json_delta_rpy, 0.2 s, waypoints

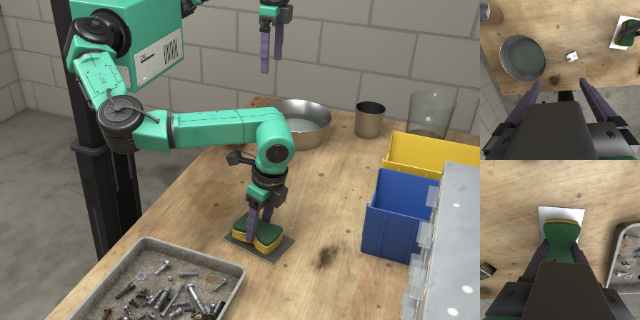R 516 -284 934, -14 4 -99, -25 -97 -1, 44. L 425 20 1185, 0 0 -100, 0 -100 0, 80. Camera 795 -1027 1620, -33 77 -54, 92 40 0

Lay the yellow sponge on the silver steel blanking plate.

{"right": {"position": {"x": -0.1, "y": 0.0, "z": -7.0}, "rotation": {"roll": -0.4, "pitch": -0.1, "yaw": 2.0}, "grip": 1.00}, "left": {"position": {"x": -1.3, "y": 0.2, "z": 0.4}}}
